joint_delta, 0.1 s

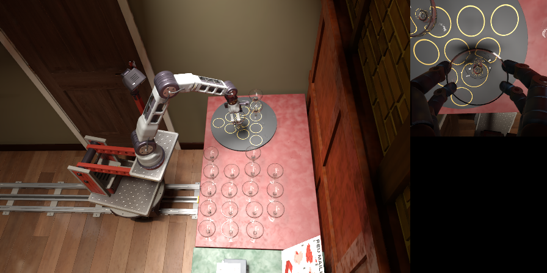R joints -38 27 102 -5 44 119, 776 340 158, 13 2 -99, 21 -98 1, 74, tips 19 -48 147, 18 42 147, -18 42 147, -18 -44 146. Torso joints 312. Base. Camera 1168 -876 1852, -27 50 -82, 95 28 -13

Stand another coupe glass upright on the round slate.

R455536434499531543485t500508500i500483498m500484498r500519498 B500500500
